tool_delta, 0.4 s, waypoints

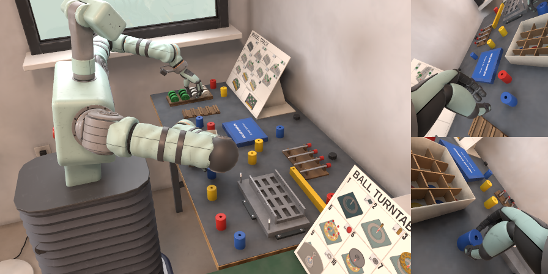R -29 823 1131, 0 100 0, 89 0 46, 20, tips 13 16 105, 13 61 105, 5 36 63. L -94 729 1519, 0 100 0, -95 0 32, 13, tips 12 -27 104, 17 -52 105, 3 -53 106. Base. Camera 1648, -3 53 85, 100 6 0

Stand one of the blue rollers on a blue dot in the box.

R500501492500500500483t499505499i500494499m500501500 L500500500500500500499t500500500i500501500m500501500 B500500500
